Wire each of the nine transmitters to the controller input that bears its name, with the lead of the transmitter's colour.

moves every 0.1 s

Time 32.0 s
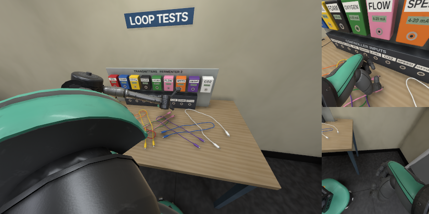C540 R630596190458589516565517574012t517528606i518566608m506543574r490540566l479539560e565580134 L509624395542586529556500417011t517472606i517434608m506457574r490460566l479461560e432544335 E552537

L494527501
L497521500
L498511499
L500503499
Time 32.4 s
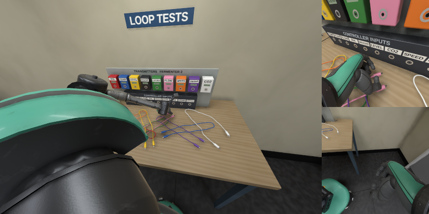C540 R630596190458589516565517574012t517528606i518566608m506543574r490540566l479539560e565580134 L507633395542586529556500417011t517472606i517434608m506457574r490460566l479461560e434547335 E552537

hold
hold
L499503504500499500500
L498507507500498500500t500498499i500502499r500500499l500500499
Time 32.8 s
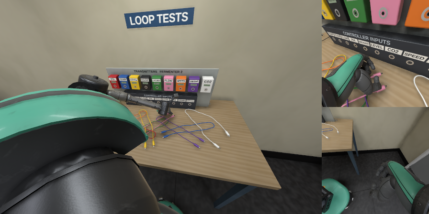C540 R630596190458589516565517574012t517528606i518566608m506543574r490540566l479539560e565580134 L507634396542586529557500418011t517472606i517434608m506457574r490460566l479461560e434547335 E552537

L498511506t500499500i500502500r499500500l501500500
L499512504500499500500t500498499i500502499
L500513502t501495499i501505499m500500497r500500497l500500498
L499512501t500500501i500500501m500500501r501500500l500501500
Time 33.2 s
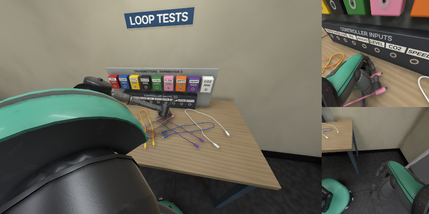C540 R630596190458589516565517574012t517528606i518566608m506543574r490540566l479539560e565580134 L507639397542586530558500419006t518468605i518438607m506457572r490460564l479461558e437550336 E552537

L500510500i500499501m500500501r500500501l500500501
L500506500r500500502
hold
L500502500
